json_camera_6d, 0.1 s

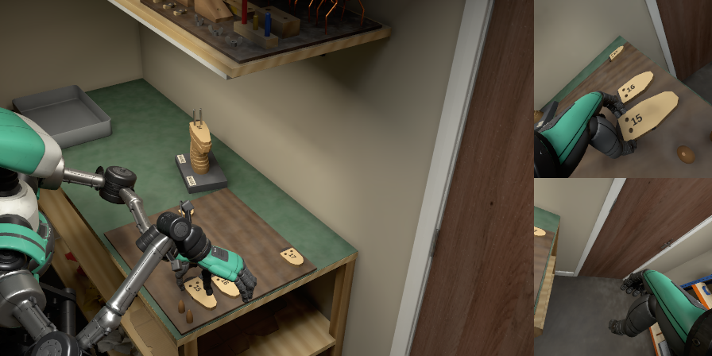R -88 248 1366, -2 83 56, 100 -1 5, 61, tips 15 9 124, 21 85 126, 4 85 125, -12 86 122, -28 88 109. L -208 293 1745, -1 83 56, -82 32 -48, 48, tips 15 -12 124, 24 -76 125, 6 -75 125, -10 -40 64, -21 -39 57. Base. Camera 1248, 3 -83 -56
{"right": {"position": [-0.088, 0.248, 1.366], "rotation": [-0.051, -0.562, 0.825, 0.998, -0.011, 0.054], "gripper": 0.061, "thumb": [0.015, 0.009, 0.124], "index": [0.021, 0.085, 0.126], "middle": [0.004, 0.085, 0.125], "ring": [-0.012, 0.086, 0.122], "little": [-0.028, 0.088, 0.109]}, "left": {"position": [-0.208, 0.293, 1.745], "rotation": [0.577, 0.466, -0.671, -0.817, 0.318, -0.481], "gripper": 0.048, "thumb": [0.015, -0.012, 0.124], "index": [0.024, -0.076, 0.125], "middle": [0.006, -0.075, 0.125], "ring": [-0.010, -0.040, 0.064], "little": [-0.021, -0.039, 0.057]}, "base": [0.000, 0.000, 0.000]}

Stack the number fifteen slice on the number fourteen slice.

{"right": {"position": [-0.088, 0.248, 1.366], "rotation": [-0.051, -0.562, 0.825, 0.998, -0.011, 0.054], "gripper": 0.062, "thumb": [0.015, 0.008, 0.124], "index": [0.021, 0.085, 0.126], "middle": [0.004, 0.085, 0.125], "ring": [-0.012, 0.086, 0.122], "little": [-0.028, 0.088, 0.109]}, "left": {"position": [-0.207, 0.273, 1.731], "rotation": [0.576, 0.465, -0.672, -0.817, 0.320, -0.479], "gripper": 0.033, "thumb": [0.016, -0.034, 0.121], "index": [0.023, -0.065, 0.124], "middle": [0.006, -0.065, 0.123], "ring": [-0.010, -0.040, 0.060], "little": [-0.020, -0.039, 0.056]}, "base": [0.000, 0.000, 0.000]}
